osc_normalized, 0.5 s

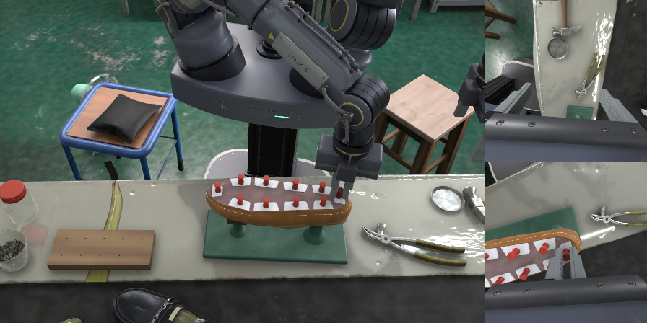R 404 213 171, 0 0 -100, 0 100 0, 11. L 276 433 256, 0 0 -100, 98 19 0, 110. Base. Camera 1009 159 886, -66 -15 -74, -23 97 0

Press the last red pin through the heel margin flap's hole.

[-0.006, 0.000, -0.087, 0.000, 0.000, 0.000, 1.00, -0.005, -0.002, 0.003, 0.000, 0.000, 0.000, -1.00, 0.000, 0.000, 0.000]
